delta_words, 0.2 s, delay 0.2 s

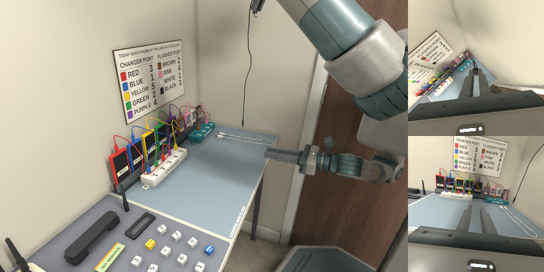R 238 456 736, -86 10 50, 50 -1 87, 26. L 200 -32 987, -22 87 45, 90 0 44, 14. Base. Camera 569, -1 46 89, 100 1 0

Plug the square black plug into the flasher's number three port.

R right 0 L right 0 close 14 B500500500
